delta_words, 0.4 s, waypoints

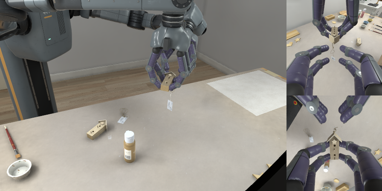R 84 335 636, 0 100 0, 94 0 -34, 19, tips 22 -18 175, 22 20 175, -22 20 175, -22 -19 175. L 119 344 736, -27 58 -77, -94 0 33, 30, tips 22 24 176, 22 -25 176, -22 -24 176, -22 24 176. Camera 525, 1 52 85, 100 -2 0

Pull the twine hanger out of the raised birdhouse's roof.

R right 0 close 15t500529485i500457476m500458477r500541478 L left 4 down 10 near 14 tipleft 1 close 10t500495499i500507498m500507498r500492498
